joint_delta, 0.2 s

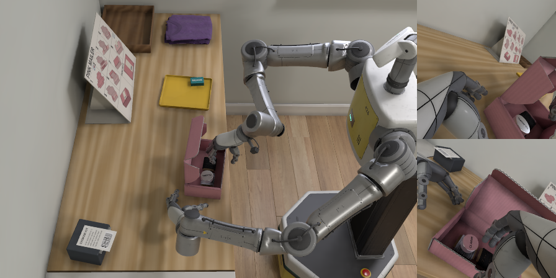R joints 77 30 -81 116 42 -97 110, 596 31 892, 1 1 -100, 99 -15 1, 55, tips 13 15 134, 25 86 135, 7 86 135, -12 86 131. L joints 54 41 -41 56 125 -67 2, 719 166 842, -50 -76 -41, -86 48 16, 103, tips 9 8 134, 25 -111 135, 6 -111 135, -12 -111 132. Torso joints 658. Base. Camera 727 1115 2292, -4 -65 -76, -100 3 3

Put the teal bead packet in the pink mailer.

R479577498592492495500501t500500500i500500500m500500500r500500500 L500500499501499501501499t500500500i500500500m500500500r500500500 B500500500
